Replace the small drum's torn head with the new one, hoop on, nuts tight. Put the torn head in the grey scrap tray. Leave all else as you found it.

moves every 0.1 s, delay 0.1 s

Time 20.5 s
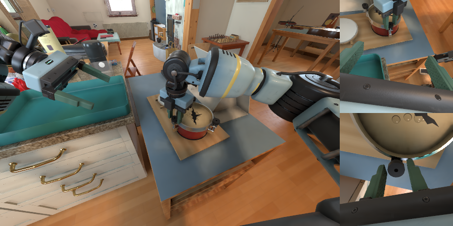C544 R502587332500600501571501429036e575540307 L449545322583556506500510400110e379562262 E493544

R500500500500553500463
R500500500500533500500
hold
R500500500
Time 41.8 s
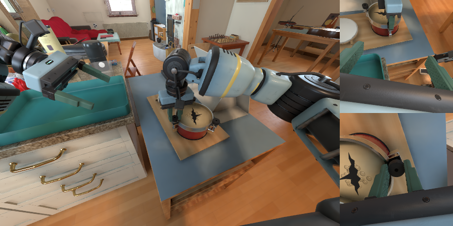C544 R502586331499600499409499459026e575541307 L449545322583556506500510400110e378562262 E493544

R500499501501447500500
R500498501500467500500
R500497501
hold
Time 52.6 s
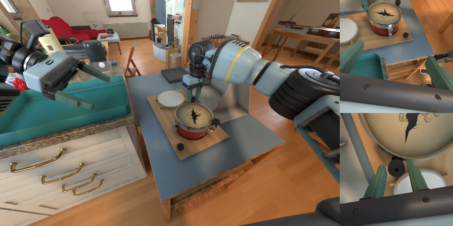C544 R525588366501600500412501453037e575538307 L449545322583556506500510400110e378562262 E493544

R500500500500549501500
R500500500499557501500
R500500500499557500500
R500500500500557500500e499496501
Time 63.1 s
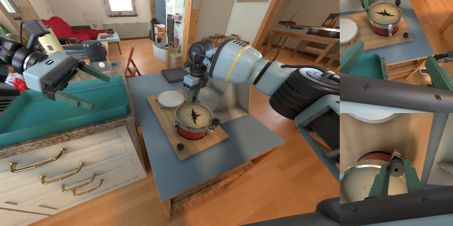C544 R525587366500600500568500573026e575538307 L449545322583556506500510400110e378562262 E493544

R500499500500443500500
R500499500500443500500
R500499500500443500500
R500499500501443500500
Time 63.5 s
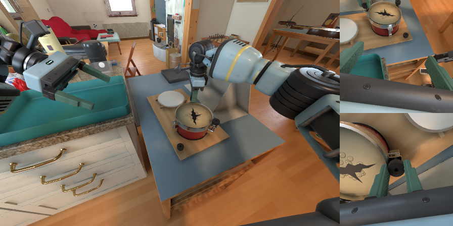C544 R525587366500600500488500599026e575538307 L449545322583556506500510400110e378562262 E493544

R500499500501442500500
R500499500500442500500
R499499500501443500500
R499499500501443500500
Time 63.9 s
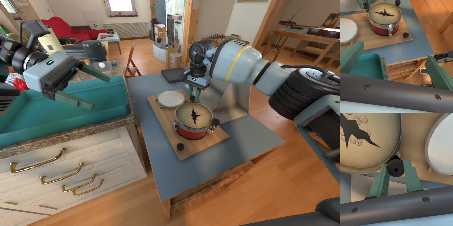C544 R525587366500600500416500554026e575538307 L449545322583556506500510400110e378562262 E493544

R500499500500443500500
R500499500500443501500
R500499500500446500510
R500499500500466500500
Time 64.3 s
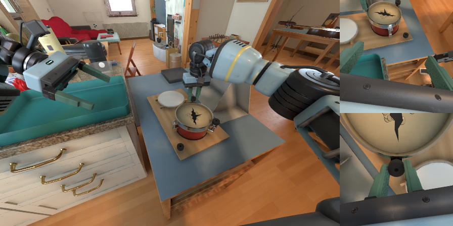C544 R525587366500600500408500462032e574538307 L449545322583556506500510400110e378562262 E493544

R500500500500489501500e501496500
hold
R500500500
hold
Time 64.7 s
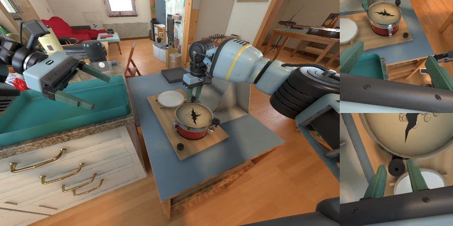C544 R525587366500600500412500453036e575537307 L449545322583556506500510400110e378562262 E493544

hold
R500500500500524500500
R500500500500549500500
R500500500500556500500
R500501500500557500500
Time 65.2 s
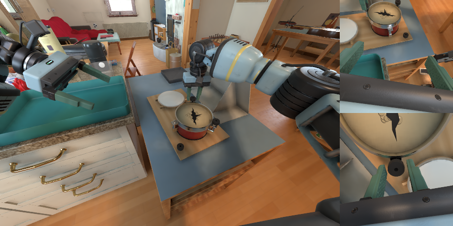C544 R525587366500600500400500509036e575537307 L449545322583556506500510400110e378562262 E493544

R500501500499558500500
R500500500499558500500
R500500500500557500500
R500500500500557500500
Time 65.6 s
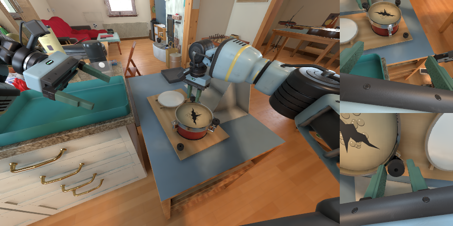C544 R525587366500600500435500576036e574537307 L449545322583556506500510400110e379562262 E493544

R500500500500557500500
R500500500500557500500
R500500500500557500500
R500500500500557500500
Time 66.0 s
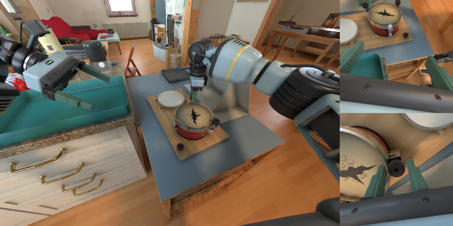C544 R525587366500600500516500599036e574538307 L449545322583556506500510400110e379562262 E493544

R500500500500557500500
R500500500500558500500
R500500500500557500500
R500500500500557500500e501497499
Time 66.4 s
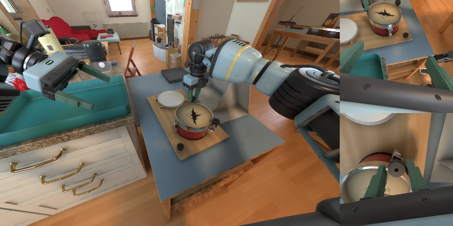C544 R525587366501600500586500550036e574538307 L449545322583556506500510400110e379562262 E493544

R500500500500557500500
R500500500500557501500
R500500500500557501500
R500500500499557500500
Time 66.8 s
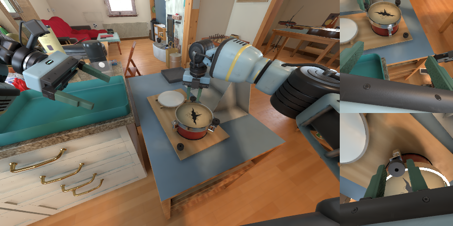C544 R525587366500600500594500466036e575537307 L449545322583556506500510400110e379562262 E493544

R500500500499557500500
R500500500500557500500
R500500500500557500500
R500500500499557500500
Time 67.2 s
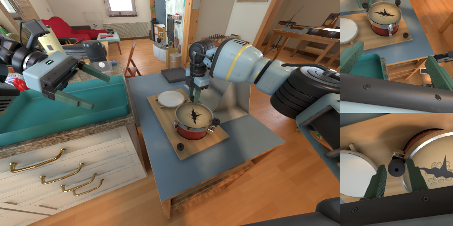C544 R525587366500600500534500406036e575537307 L449545322583556506500510400110e379562262 E493544

R500500500499558500500
R500501500500554500463
R500501500500533500500
R500500500
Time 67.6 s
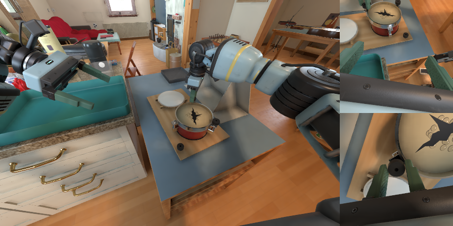C544 R525587366500600500454500411027e575537307 L449545322583556506500510400110e379562262 E493544

R500500500
R500500500500496500500
R500500500500476500500e501496499
R500500500500454500500
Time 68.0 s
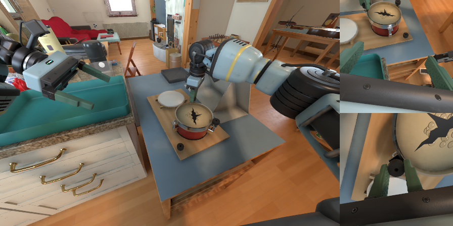C544 R525587366500600500459500409027e575537307 L449545322583556506500510400110e379562262 E493544

R500500500500444500500
R500500500500443500500
R500500500500443500500
R500500500501443500500
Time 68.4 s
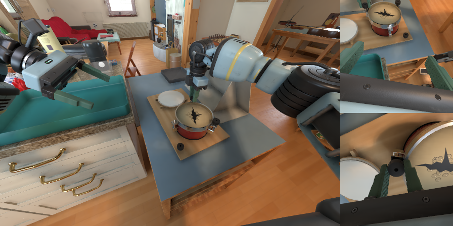C544 R525587366500600499550499414027e574536307 L449545322583556506500510400110e379562262 E493544

R500500500501443500500
R500500501500443500500
R500500501501442500500
R500500501501442500500
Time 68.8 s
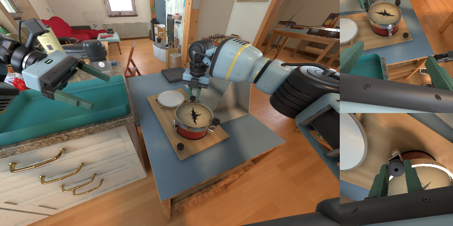C544 R525587366500600499596499473027e574537307 L449545322583556506500510400110e379562263 E493544

R500500501501443500500
R500500501501443500500
R500500501501443500500
R500500501501443500500
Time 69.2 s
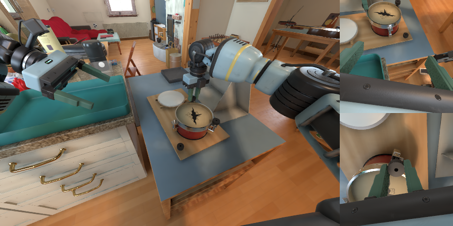C544 R525587366501600500576500565027e574537307 L449545322583556506500510400110e379562262 E493544

R499500501501443500500
R499500501501443500500e501497499
R499500500501443500500
R499500500501442500500
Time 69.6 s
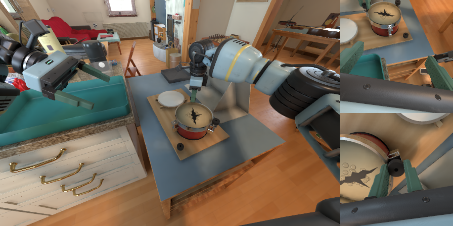C544 R525588366501600500499500600027e574537307 L449545322583556506500510400110e378562262 E493544

R500500500501442501500
R500500500501443501500
R499500500501443500500
R499500500501443500500
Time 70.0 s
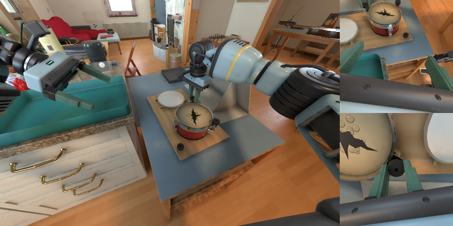C544 R525587366500600500430500571027e575538307 L449546322583556506500510400110e378562262 E493544

R500500500501443500500
R500500500500442500500
R500500500500442500500
R500500500500447500510
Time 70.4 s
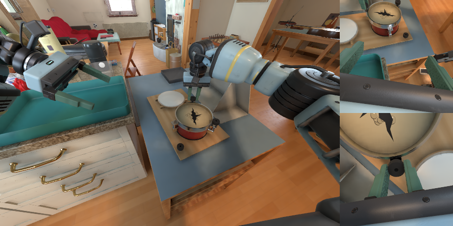C544 R525587366500600500402500480027e574538307 L449546322583556506500510400110e378562262 E493544

R500500500500467500500
hold
hold
hold
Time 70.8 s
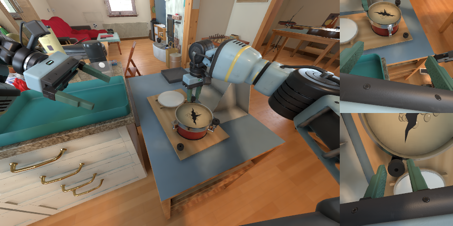C544 R525587366500600500412500453037e574538307 L449546322583556506500510400110e378562262 E493544

hold
R500499500500524500500
R500499500500548501500
R500500500500556501500
R500501500499557500500e499497500
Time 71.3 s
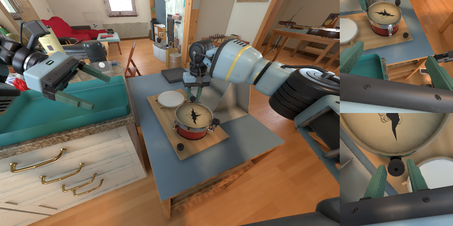C544 R525587366500600500400500509037e575538307 L449546322583556506500510400110e378562262 E493544

R500500500499558500500
R500499500500557500500
R500500499500557500500
R500500500500557500500
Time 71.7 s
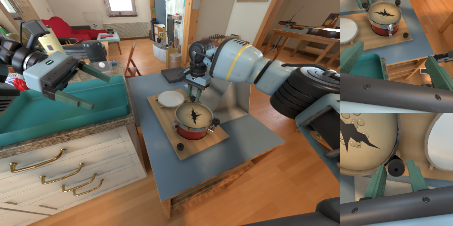C544 R525587366500600500434500576037e575537307 L449545322583556506500510400110e379562262 E493544

R500501500500557500500
R500501500500557501500
R500500500500558501500
R500499500499558500500
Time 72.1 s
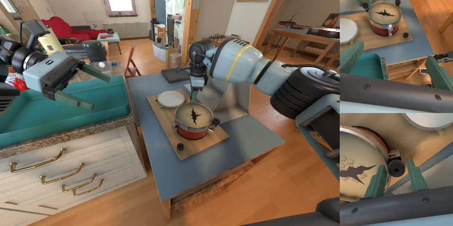C544 R525587366500600501516500599037e575537307 L449545322583556506500510400110e379562262 E493544

R500500500499557500500
R500500500500557500500
R500500499500557500500
R500500499500557500500
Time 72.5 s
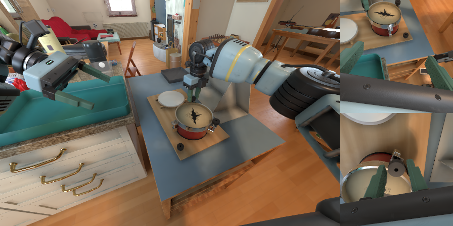C544 R525587366500600500586500550037e575538307 L449545322583556506500510400110e379562262 E493544

R500500500500557500500e501496499
R500500500499557500500
R500500500499557500500
R500500500500557500500
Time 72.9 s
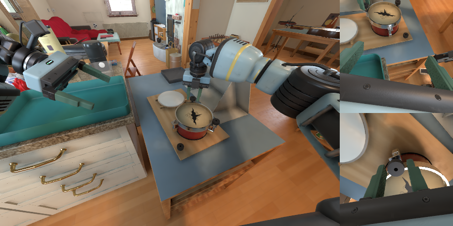C544 R525587366500600500594500466037e575537307 L449545322583556506500510400110e379562262 E493544

R500500500500557500500
R500500500500557500500
R500500500500557500500
R500500500499557500500
